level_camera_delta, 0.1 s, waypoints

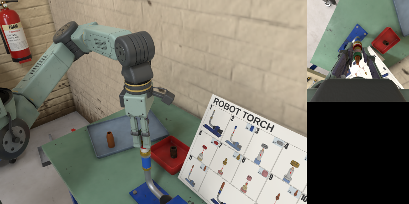R -54 439 557, 0 100 0, 22 0 98, 26. Base. Camera 673, -3 51 86, 100 7 0

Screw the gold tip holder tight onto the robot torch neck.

R500499500500421500500 B500500500
